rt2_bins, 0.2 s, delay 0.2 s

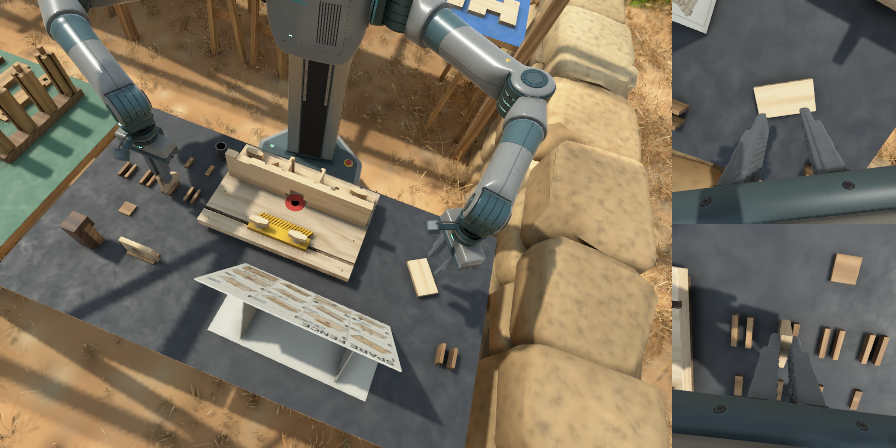R 602 -305 876, 0 0 -100, -17 -99 0, 11. L 704 453 931, -1 0 -100, -93 -38 0, 40. Base. Camera 1116 159 1748, -49 3 -87, -18 98 13

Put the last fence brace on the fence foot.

0 135 169 141 128 128 128 255 128 128 128 128 128 128 176 128 128 128
